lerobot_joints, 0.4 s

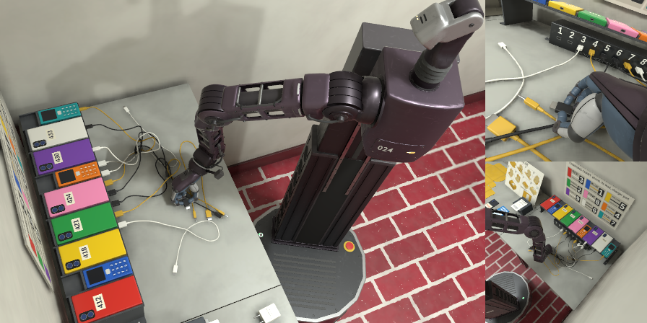R joints -15 67 -85 74 -56 -58 -143, 109 -493 -2, 40 14 -91, 42 -90 4, 6, tips 16 25 90, 15 49 92, 5 37 61, -8 34 54, -18 33 49. Torso joints 841. Base. Camera 845 -435 1450, -53 6 -84, -9 99 12
{"j1.pos": -14.6, "j2.pos": 67.1, "j3.pos": -85.5, "j4.pos": 73.6, "j5.pos": -56.1, "j6.pos": -57.8, "j7.pos": -143.1, "grip.pos": 7, "thumb_x.pos": 15.9, "thumb_y.pos": 24.9, "thumb_z.pos": 90.2, "index_x.pos": 15.4, "index_y.pos": 49.5, "index_z.pos": 91.5, "middle_x.pos": 5.3, "middle_y.pos": 36.7, "middle_z.pos": 60.7, "ring_x.pos": -8.2, "ring_y.pos": 34.0, "ring_z.pos": 54.2, "little_x.pos": -18.0, "little_y.pos": 32.8, "little_z.pos": 49.2, "t1.pos": 840.6, "forward.pos": 0.0, "left.pos": 0.0, "turn_left.pos": 0.0}

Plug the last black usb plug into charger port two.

{"j1.pos": -15.0, "j2.pos": 71.3, "j3.pos": -85.8, "j4.pos": 78.7, "j5.pos": -56.9, "j6.pos": -57.5, "j7.pos": -143.1, "grip.pos": 0, "thumb_x.pos": 16.0, "thumb_y.pos": 35.5, "thumb_z.pos": 85.9, "index_x.pos": 17.3, "index_y.pos": 39.6, "index_z.pos": 86.3, "middle_x.pos": 5.3, "middle_y.pos": 36.7, "middle_z.pos": 57.0, "ring_x.pos": -8.2, "ring_y.pos": 33.9, "ring_z.pos": 51.5, "little_x.pos": -16.9, "little_y.pos": 32.8, "little_z.pos": 46.7, "t1.pos": 840.6, "forward.pos": 0.1, "left.pos": 0.1, "turn_left.pos": 0.0}
